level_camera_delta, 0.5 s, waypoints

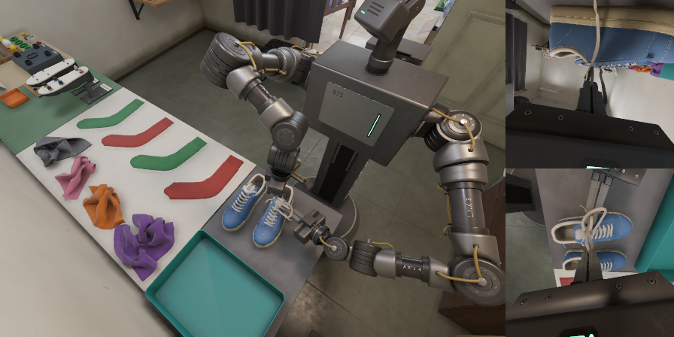R 54 713 386, -4 100 2, -33 0 -94, 1. L 96 795 355, -65 23 73, -75 -1 -66, 2. Base. Camera 920, -4 83 56, 100 4 0

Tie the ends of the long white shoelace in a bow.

R499498500500500500499 L511501485496495496498 B500500500
